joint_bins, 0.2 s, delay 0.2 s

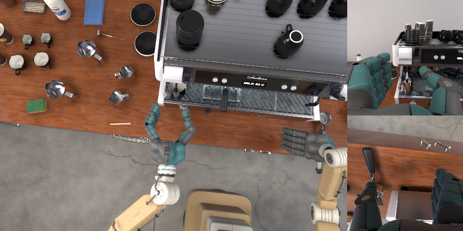R joints 45 17 93 19 -115 -80, 647 -230 112, 33 2 -94, -9 100 -1, 156, tips 0 -96 181, 43 93 184, 14 93 184, -14 93 184, -43 93 184. L joints 28 82 121 38 -55 144, 637 419 467, 99 5 -12, 5 -100 1, 78, tips 0 54 180, 43 -50 183, 14 -50 183, -14 -50 183, -43 -50 183. Torso joints 535. Camera 491 386 1335, 16 2 -99, 11 -99 -1

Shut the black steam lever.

128 128 128 128 128 128 255 128 128 128 128 128 128 128 128 128 128 128 128 128 128 128 128 127 128 128 128 127 130 128 128 128 128 128 128 128 128 128 128 128 128 128 128 128 128
